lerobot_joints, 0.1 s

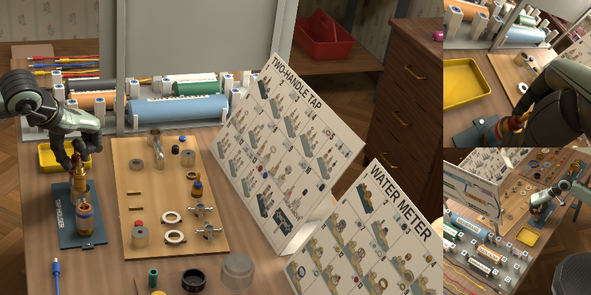R joints -20 -11 119 17 -72 -25, 439 212 94, 4 3 -100, 70 72 5, 12, tips 19 34 149, 21 78 150, 8 53 90, -13 48 80. Torso joints 757. Base. Camera 620 -978 929, 10 83 -55, 99 -6 9
{"j1.pos": -20.3, "j2.pos": -10.7, "j3.pos": 119.3, "j4.pos": 16.6, "j5.pos": -72.2, "j6.pos": -25.4, "grip.pos": 11, "thumb_x.pos": 19.4, "thumb_y.pos": 33.7, "thumb_z.pos": 148.6, "index_x.pos": 20.5, "index_y.pos": 77.7, "index_z.pos": 149.9, "middle_x.pos": 7.9, "middle_y.pos": 52.6, "middle_z.pos": 90.0, "ring_x.pos": -13.4, "ring_y.pos": 48.5, "ring_z.pos": 79.7, "t1.pos": 756.9, "forward.pos": 0.0, "left.pos": 0.0, "turn_left.pos": 0.0}

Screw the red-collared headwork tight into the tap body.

{"j1.pos": -20.3, "j2.pos": -10.7, "j3.pos": 119.4, "j4.pos": 16.6, "j5.pos": -72.2, "j6.pos": -25.4, "grip.pos": 7, "thumb_x.pos": 20.3, "thumb_y.pos": 39.4, "thumb_z.pos": 147.7, "index_x.pos": 21.5, "index_y.pos": 72.4, "index_z.pos": 149.0, "middle_x.pos": 7.9, "middle_y.pos": 52.6, "middle_z.pos": 89.0, "ring_x.pos": -13.4, "ring_y.pos": 48.8, "ring_z.pos": 79.8, "t1.pos": 756.9, "forward.pos": -0.2, "left.pos": 0.0, "turn_left.pos": 0.0}
